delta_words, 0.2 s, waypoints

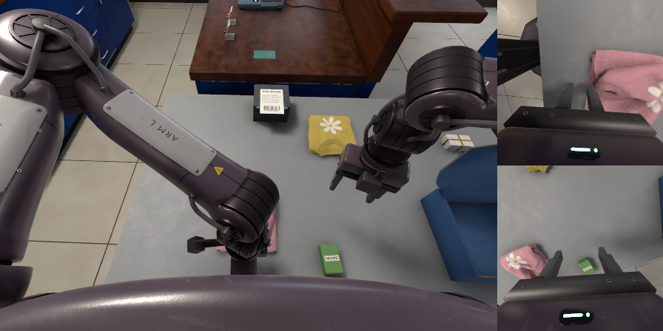R 227 464 230, 0 100 0, 92 0 -39, 69. L -10 571 112, 0 100 0, 0 0 100, 26. Base. Head 0 57. Camera 607, 0 84 54, 100 0 0

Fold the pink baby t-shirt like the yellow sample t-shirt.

R right 0 L left 12 up 29 away 1 tipaway 0 open 3
